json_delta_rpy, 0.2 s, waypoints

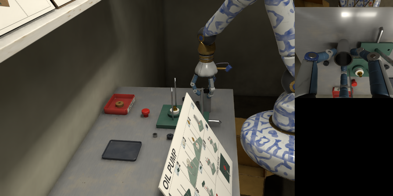R 406 -123 92, 1 0 -100, 32 95 0, 40, tips 0 -29 146, 24 14 145, -24 14 145. Base. Camera 116 1060 721, 38 -80 -47, -92 -40 -8

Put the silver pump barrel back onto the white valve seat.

{"arm": {"position": {"x": 0.1, "y": 0.0, "z": 13.8}, "grip": 0.18, "thumb": {"thumb_x": 0.0, "thumb_y": 19.0, "thumb_z": -7.5}, "index": {"index_x": -22.8, "index_y": -13.5, "index_z": -12.3}, "middle": {"middle_x": 22.4, "middle_y": -13.6, "middle_z": -11.7}}, "base": {"forward": 0.0, "left": 0.1, "turn_left": 0.0}}
